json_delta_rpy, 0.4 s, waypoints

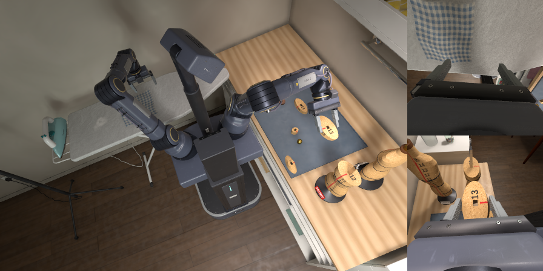R -214 -471 341, -76 9 -64, 4 100 9, 63. L 442 221 302, 0 0 -100, 0 -100 0, 110. Base. Camera -534 21 1260, 48 0 -87, -34 -92 -19

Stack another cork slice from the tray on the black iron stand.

{"right": {"position": {"x": -65.1, "y": 4.7, "z": 61.9}, "rotation": {"roll": -4.9, "pitch": 0.2, "yaw": 2.2}, "grip": 0.53}, "left": {"position": {"x": -0.1, "y": 0.4, "z": 0.1}}, "base": {"forward": -0.1, "left": 0.1, "turn_left": 0.0}}
